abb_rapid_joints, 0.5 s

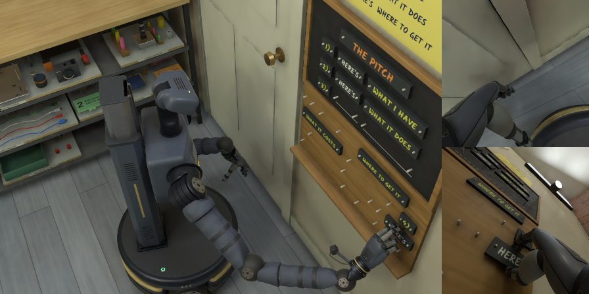R joints 39 42 1 55 -15 45 64, 699 -509 745, 96 29 1, -1 -1 100, 38, tips 15 20 124, 24 73 126, 7 73 126, -10 40 59, -21 40 54. L joints -17 16 -21 132 -5 -100 47, 293 169 332, -32 -13 -94, -86 -36 35, 96, tips 15 12 123, 21 -106 124, 4 -106 125, -13 -107 122, -28 -104 102. Torso joints 271. Base. Camera 72 -1356 2207, 7 67 -73, 98 -17 -6
T_ROB_R: MoveAbsJ [39.3,42.0,0.7,55.0,-15.1,44.6,64.3], vmax, fine, tool0;
T_ROB_R: g_MoveTo 37.9;
T_ROB_R: Set_thumb [14.8,19.9,124.3];
T_ROB_R: Set_index [23.9,72.7,125.7];
T_ROB_R: Set_middle [6.6,72.9,125.5];
T_ROB_R: Set_ring [-9.7,39.9,59.1];
T_ROB_R: Set_little [-21.2,39.6,54.0];
T_ROB_L: MoveAbsJ [-16.8,15.6,-21.2,132.4,-4.9,-99.8,47.2], vmax, fine, tool0;
T_ROB_L: g_MoveTo 96.0;
T_ROB_L: Set_thumb [15.0,12.0,123.1];
T_ROB_L: Set_index [21.1,-105.7,124.2];
T_ROB_L: Set_middle [4.0,-106.2,125.3];
T_ROB_L: Set_ring [-12.6,-106.9,121.5];
T_ROB_L: Set_little [-28.2,-104.4,102.2];
Set_torso [271.5];
Set_base [0.0,0.0,0.0];

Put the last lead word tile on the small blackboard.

T_ROB_R: MoveAbsJ [32.9,44.4,3.9,61.6,-13.2,42.7,65.5], vmax, fine, tool0;
T_ROB_R: g_MoveTo 22.7;
T_ROB_R: Set_thumb [16.8,46.1,116.8];
T_ROB_R: Set_index [22.7,58.4,122.6];
T_ROB_R: Set_middle [5.8,58.3,120.5];
T_ROB_R: Set_ring [-9.8,41.0,57.0];
T_ROB_R: Set_little [-21.5,41.4,50.9];
